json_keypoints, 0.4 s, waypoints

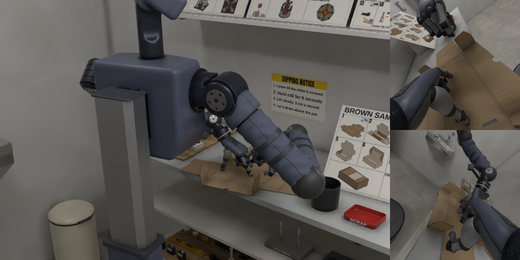R 389 -175 75, 4 20 -98, 16 96 21, 30, tips 15 16 107, 16 79 107, 6 44 74, -10 41 66, -21 39 60. L 478 -44 12, 1 1 -100, -2 100 0, 73, tips 15 13 123, 15 -108 123, 6 -44 75, -10 -40 66, -22 -39 60. Base. Camera -1136 -871 878, 79 49 -36, 51 -86 -4
{"right": {"points": [384.8, -200.0, 192.3, 385.3, -199.7, 69.7, 393.5, -151.2, 80.1], "thumb": [15.4, 16.0, 107.2], "index": [15.8, 78.8, 107.4], "middle": [6.2, 43.6, 74.5], "ring": [-10.1, 40.7, 66.2], "little": [-21.5, 39.2, 60.1]}, "left": {"points": [476.9, -44.3, 131.7, 476.8, 3.0, 12.0, 479.0, -90.4, 11.5], "thumb": [15.3, 12.6, 122.9], "index": [15.2, -107.8, 122.8], "middle": [6.2, -43.7, 74.5], "ring": [-10.0, -39.9, 66.0], "little": [-21.6, -38.7, 59.9]}, "base": [0.0, 0.0, 0.000]}

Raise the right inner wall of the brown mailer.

{"right": {"points": [407.1, -223.4, 188.8, 406.3, -226.7, 66.3, 413.6, -177.4, 75.3], "thumb": [15.3, 15.2, 107.2], "index": [15.6, 78.7, 107.3], "middle": [6.2, 42.9, 74.5], "ring": [-10.1, 40.8, 66.2], "little": [-21.1, 39.0, 60.4]}, "left": {"points": [477.1, -42.1, 118.6, 476.0, -2.7, -1.4, 477.8, -81.1, -1.5], "thumb": [16.9, 1.6, 125.9], "index": [15.4, -109.8, 121.8], "middle": [6.2, -43.5, 74.7], "ring": [-10.1, -40.4, 65.9], "little": [-21.3, -38.7, 60.0]}}
